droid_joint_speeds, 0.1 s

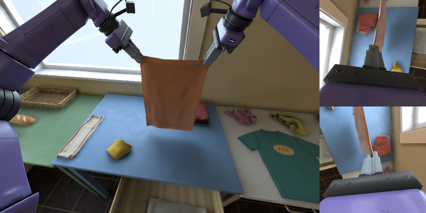R joints 129 21 86 57 79 115 -90, 590 -95 1291, 29 26 -92, 95 1 31, 4. L joints 132 37 76 65 105 100 -93, 587 161 1288, 26 -54 -80, -95 -1 -31, 3. Torso joints 729. Base. Head 9 41. Camera 134 13 1452, 74 11 -66, 15 -99 0

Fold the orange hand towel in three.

[-0.09, -0.05, 0.05, -0.02, -0.10, -0.35, 0.18, 0.94, -0.12, -0.08, 0.03, -0.15, -0.01, -0.22, -0.10, 0.99, 0.000, 0.000, 0.000, 0.00, 0.00, 0.00]
